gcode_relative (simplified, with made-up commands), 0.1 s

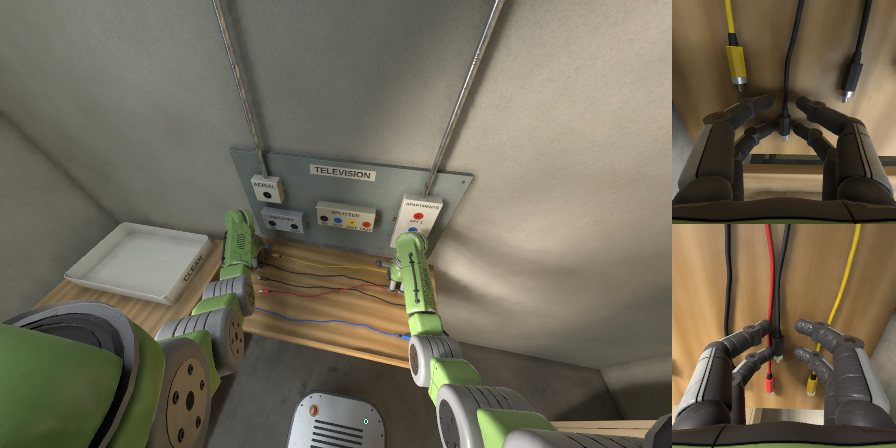R 549 -145 23, 0 2 -100, 100 4 0, 24, tips 18 -20 147, 18 20 147, -18 20 147, -18 -20 147. L 565 412 15, 0 -2 -100, -100 4 0, 24, tips 18 20 146, 18 -20 146, -18 -20 147, -18 20 147. Base. Head 9 48. Camera 110 12 825, 66 11 -74, 16 -99 0

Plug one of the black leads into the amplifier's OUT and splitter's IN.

T1 G91 G1 X3.6 Y0.3 Z-0.9 A0.0 B0.1 C0.9 S24.3
T2 G91 G1 X0.0 Y0.0 Z0.0 A0.0 B0.0 C0.0 S24.7
